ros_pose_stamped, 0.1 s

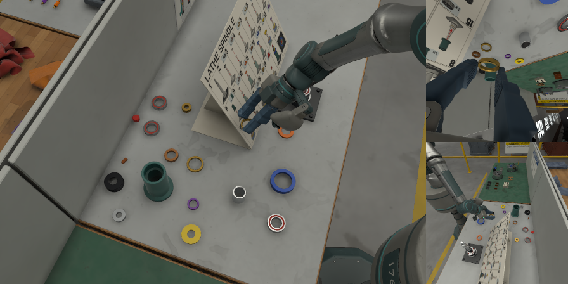R 498 -398 208, 57 32 -76, -29 94 17, 38. Base. Camera 589 121 1116, 1 -46 -89, -100 -2 1
pose: {position: {x: 0.4975, y: -0.3984, z: 0.2085}, orientation: {x: -0.112, y: 0.931, z: 0.131, w: 0.323}}
gripper: {position: 0.0377}
base: {forward: 0.0000, left: 0.0000, turn_left: 0.000}

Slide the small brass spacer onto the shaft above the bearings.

pose: {position: {x: 0.4616, y: -0.4404, z: 0.2305}, orientation: {x: -0.105, y: 0.931, z: 0.125, w: 0.327}}
gripper: {position: 0.0312}
